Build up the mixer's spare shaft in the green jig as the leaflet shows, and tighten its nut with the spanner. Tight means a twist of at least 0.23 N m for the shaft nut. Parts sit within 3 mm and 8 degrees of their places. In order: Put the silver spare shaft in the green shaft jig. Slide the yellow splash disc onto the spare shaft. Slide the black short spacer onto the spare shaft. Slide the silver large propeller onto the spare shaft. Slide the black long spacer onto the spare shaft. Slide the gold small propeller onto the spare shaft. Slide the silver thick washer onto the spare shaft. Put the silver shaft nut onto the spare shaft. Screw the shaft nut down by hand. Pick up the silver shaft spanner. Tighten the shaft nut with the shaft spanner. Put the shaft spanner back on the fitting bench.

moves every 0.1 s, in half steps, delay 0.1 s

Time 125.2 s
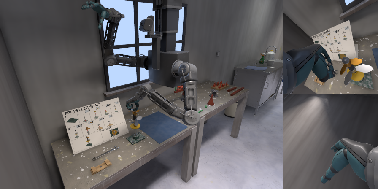C522 R436484478468557424466419453096t515488623i521606624m504606625r487607622e434553569 L479644508495600501595505470005t517467606i519440608m506456563r490458556e577637464

L516506555498500494500
L516506557499500492500
L511510539
L505514518
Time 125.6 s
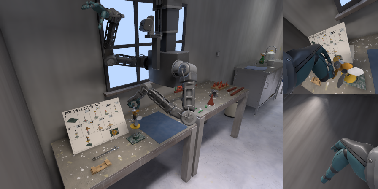C522 R436484478468557424466419453096t515488623i521606624m504606625r487607622e434553569 L482646519500600500595500470005t517467606i519440608m506456563r490458556e573640468

L504516504
L500512502
L500508500
L500506500
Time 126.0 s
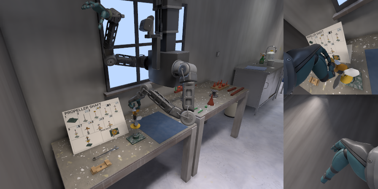C522 R436484478468557424466419453096t515488623i521606624m504606625r487607622e434553569 L482649520500600500595500470005t517467606i519440608m506456563r490458556e575640469

L500504500
hold
hold
hold
L500500500500542498500
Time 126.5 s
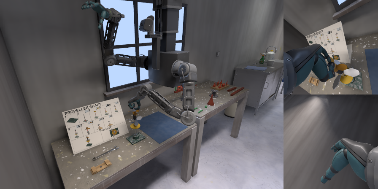C522 R436484478468557424466419453096t515488623i521606624m504606625r487607622e434553569 L482649520500600500595500470005t517467606i519440608m506456563r490458556e575640469

L500500502500584498500
L498498498500600500500e461462451
L498496502500600500500
L498496506502600500500
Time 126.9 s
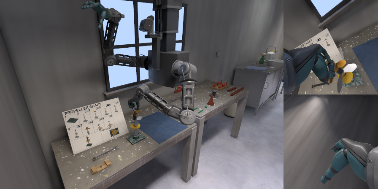C522 R436484478468557424466419453096t515488623i521606624m504606625r487607622e433553569 L483649520500600499563499422005t518467606i519440608m506456563r490458556e567633459

L498498504502600500500e426474491
L500498502502600500500
L500498504500600500500
L500498504500600500500e412458504
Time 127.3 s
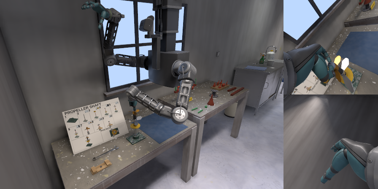C522 R436484478468557424466419453096t515488623i521606624m504606625r487607622e434553569 L483649521500600500494500400005t518468606i519440608m506456563r490458556e551627458

L500498504500600500500e407426485
L502498504500600500500t500493496m500499499r500499500e404398475
L502498502500600500500e405384485
L502498502500600500500e410382501
